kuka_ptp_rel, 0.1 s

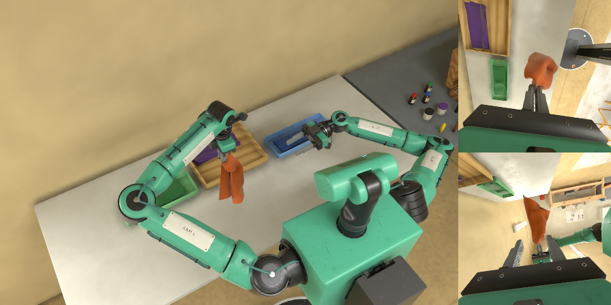R joints 49 61 -55 111 -36 49 -75, 510 -149 326, 0 98 -18, -100 0 0, 50. L joints 113 39 -91 107 110 -97 -21, 514 154 437, 1 0 -100, -100 -1 -1, 4. Torso joints 755. Base. Camera -328 536 1566, 58 -28 -77, -46 -89 -2

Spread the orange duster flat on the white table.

R: PTP_REL {A1 -0.08, A2 0.30, A3 0.08, A4 0.50, A5 0.03, A6 -0.23, A7 0.02}
L: PTP_REL {A1 0.19, A2 0.16, A3 0.10, A4 0.47, A5 0.12, A6 -0.01, A7 0.33}
L: GRIP(1.0)
SET_base({forward 1.0, left 0.0, turn_left 0.00})
